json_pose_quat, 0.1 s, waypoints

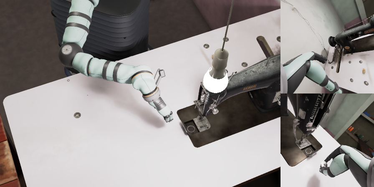R 531 -556 833, 9 15 -98, 83 -55 -1, 7, tips 13 25 104, 13 53 105, 5 37 57. L 553 -92 1128, 0 0 -100, -100 0 0, 81, tips 13 10 103, 18 -89 104, 3 -89 105. Camera 798 -1400 2319, -22 51 -83, 92 39 -1
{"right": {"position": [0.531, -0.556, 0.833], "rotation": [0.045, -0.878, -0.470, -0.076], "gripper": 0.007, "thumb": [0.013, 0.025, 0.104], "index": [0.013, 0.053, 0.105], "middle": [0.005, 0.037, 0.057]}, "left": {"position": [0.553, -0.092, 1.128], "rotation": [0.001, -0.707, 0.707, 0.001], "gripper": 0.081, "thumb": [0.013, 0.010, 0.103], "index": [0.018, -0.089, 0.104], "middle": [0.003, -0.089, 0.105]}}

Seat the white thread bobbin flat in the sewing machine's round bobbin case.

{"right": {"position": [0.589, -0.542, 0.823], "rotation": [0.043, -0.878, -0.471, -0.079], "gripper": 0.000, "thumb": [0.013, 0.032, 0.102], "index": [0.014, 0.048, 0.104], "middle": [0.005, 0.038, 0.054]}, "left": {"position": [0.553, -0.093, 1.128], "rotation": [0.000, -0.707, 0.707, 0.001]}}
